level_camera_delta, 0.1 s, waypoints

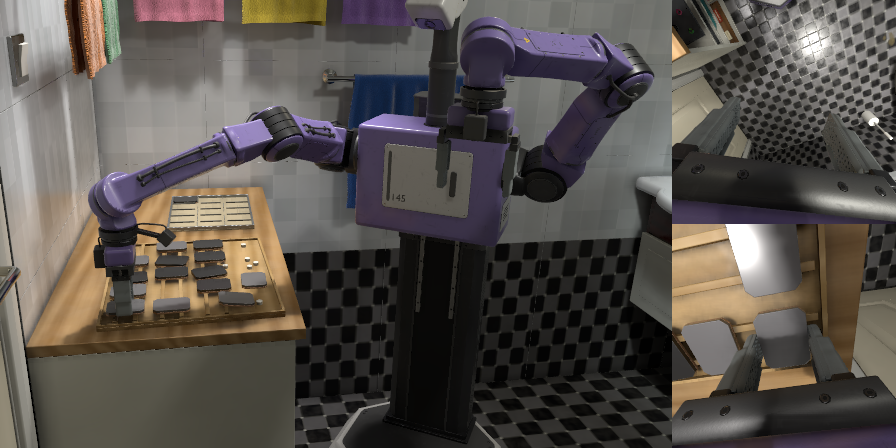R -387 563 1147, 0 100 0, 24 0 -97, 52. L 229 279 1028, 0 100 0, 92 0 -39, 94. Base. Camera 597, 1 33 95, 100 -3 0

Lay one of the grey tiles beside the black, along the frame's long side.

R500478512500500500492 L500500500 B500500499
